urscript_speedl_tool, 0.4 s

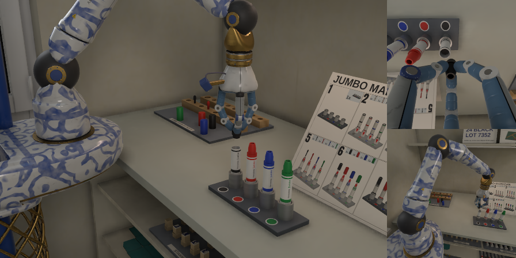R 97 362 1017, -1 100 3, -3 -3 100, 11, tips 0 -14 146, 11 6 145, -12 7 145. Base. Camera 522, 0 34 94, 100 1 0

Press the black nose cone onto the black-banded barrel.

speedl(in_tool([0.004, -0.034, 0.013, 0.00, 0.00, 0.00]), a=5)
rq_move(255)
set_thumb([0.000, 0.000, 0.000])
set_index([0.000, 0.000, 0.000])
set_middle([0.000, 0.000, 0.000])
set_base([0.000, 0.000, 0.000])
